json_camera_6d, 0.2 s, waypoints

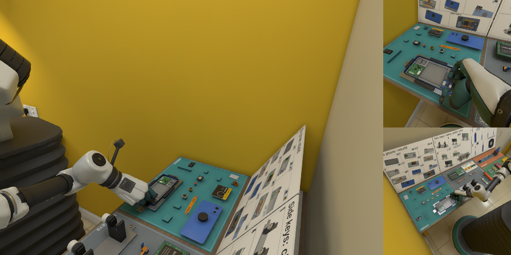R -164 234 745, 11 55 83, 92 27 -29, 14, tips 17 26 107, 18 68 107, 6 44 73, -9 40 64, -21 39 58. Base. Camera 521, 1 -93 -37
{"arm": {"position": [-0.164, 0.234, 0.745], "rotation": [0.382, -0.790, 0.479, 0.918, 0.265, -0.294], "gripper": 0.014, "thumb": [0.017, 0.026, 0.107], "index": [0.018, 0.068, 0.107], "middle": [0.006, 0.044, 0.073], "ring": [-0.009, 0.040, 0.064], "little": [-0.021, 0.039, 0.058]}, "base": [0.000, 0.000, 0.000]}

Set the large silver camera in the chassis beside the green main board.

{"arm": {"position": [-0.167, 0.231, 0.738], "rotation": [0.381, -0.791, 0.479, 0.919, 0.265, -0.294], "gripper": 0.014, "thumb": [0.018, 0.026, 0.107], "index": [0.018, 0.068, 0.107], "middle": [0.006, 0.044, 0.073], "ring": [-0.010, 0.040, 0.065], "little": [-0.021, 0.039, 0.059]}, "base": [0.000, 0.000, 0.000]}
